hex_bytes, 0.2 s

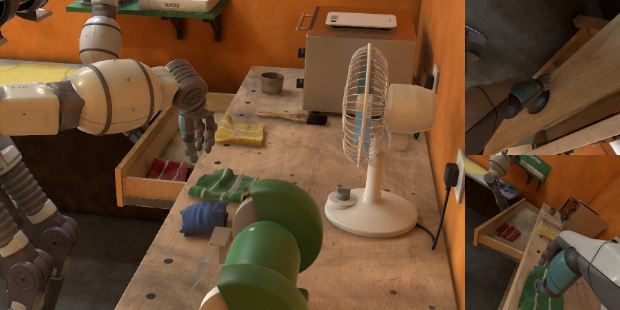R -79 662 1470, 2 100 8, 33 -8 94, 34, tips 21 30 153, 30 85 154, 6 85 154. L -257 839 2070, 87 -13 -47, -6 -98 17, 0, tips 83 -118 98, 33 -101 130, 7 -105 138. Base. Camera 1614, 0 42 91, 100 -1 0

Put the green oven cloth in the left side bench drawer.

6F472C81B80E80675EBD580183D7FA8007EC7FA8008007FA800800800800800800FFF800800800800800800800800800800800800
